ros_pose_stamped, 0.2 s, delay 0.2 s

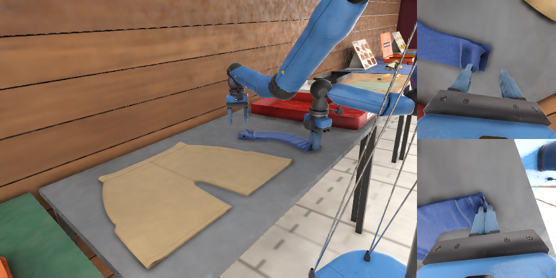R 318 23 16, 7 -1 -100, -99 13 -7, 5. L 638 152 73, 0 0 -100, 63 77 0, 60. Base. Camera -341 856 458, 82 -45 -36, -51 -86 -8
right_pose: {position: {x: 0.3180, y: 0.0233, z: 0.0161}, orientation: {x: -0.659, y: 0.751, z: -0.026, w: 0.024}}
right_gripper: {position: 0.0048}
left_pose: {position: {x: 0.6379, y: 0.1523, z: 0.0734}, orientation: {x: -0.337, y: -0.941, z: 0.000, w: 0.001}}
left_gripper: {position: 0.0600}
base: {forward: 0.0000, left: 0.0000, turn_left: 0.000}

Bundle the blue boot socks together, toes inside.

right_pose: {position: {x: 0.3306, y: 0.0213, z: 0.0411}, orientation: {x: -0.659, y: 0.751, z: -0.033, w: 0.030}}
right_gripper: {position: 0.0000}
left_pose: {position: {x: 0.6381, y: 0.1524, z: 0.0732}, orientation: {x: -0.337, y: -0.941, z: 0.000, w: 0.001}}
base: {forward: -0.0001, left: 0.0002, turn_left: 0.000}
